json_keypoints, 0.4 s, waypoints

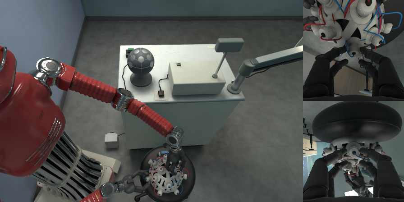R 563 42 621, 76 54 -37, -58 82 0, 30, tips 18 -23 146, 18 23 146, -18 23 146, -18 -23 146. L 710 118 704, 21 -38 -90, 61 77 -19, 30, tips 18 23 147, 18 -24 147, -18 -21 147, -18 22 146. Camera 615 -198 1713, -13 58 -80, 97 26 4
{"right": {"points": [472.0, -22.3, 666.0, 577.2, 21.6, 621.0, 548.6, 62.2, 621.0], "thumb": [18.4, -23.0, 146.1], "index": [18.4, 22.6, 146.1], "middle": [-18.4, 22.6, 146.1], "ring": [-18.4, -22.5, 146.1]}, "left": {"points": [684.9, 164.2, 811.9, 724.8, 137.9, 699.0, 694.3, 98.9, 708.5], "thumb": [18.4, 22.7, 147.0], "index": [18.4, -23.7, 146.6], "middle": [-18.4, -21.4, 146.6], "ring": [-18.4, 21.9, 146.5]}}

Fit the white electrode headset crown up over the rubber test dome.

{"right": {"points": [475.4, -18.8, 663.9, 576.8, 30.4, 618.8, 555.6, 60.3, 618.8], "thumb": [18.4, -15.4, 146.8], "index": [18.4, 15.7, 146.5], "middle": [-18.4, 15.7, 146.5], "ring": [-18.4, -15.7, 146.5]}, "left": {"points": [686.0, 161.6, 807.1, 725.6, 134.8, 694.3, 696.1, 97.2, 703.5], "thumb": [18.4, 20.0, 147.1], "index": [18.4, -24.1, 146.6], "middle": [-18.4, -13.7, 146.6], "ring": [-18.4, 14.5, 146.5]}}
